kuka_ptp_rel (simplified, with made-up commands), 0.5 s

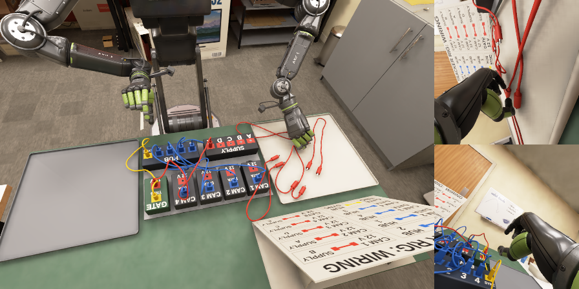R joints 65 39 -116 118 -46 -94 117, 497 -117 174, 87 6 -49, 50 -4 87, 19, tips 15 23 124, 15 70 125, 6 44 75, -10 40 66, -22 39 59. L joints 63 55 -105 86 -5 -51 52, 559 422 13, 31 71 -64, -92 40 0, 13, tips 18 -27 106, 17 -67 108, 6 -43 74, -10 -40 66, -21 -39 60. Torso joints 429. Base. Camera 918 -28 625, -54 16 -82, 21 98 5

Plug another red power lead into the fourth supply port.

R: GRIP(18.9)
L: PTP_REL {A1 -0.64, A2 -0.54, A3 0.10, A4 -0.97, A5 -0.57, A6 0.30, A7 0.60}
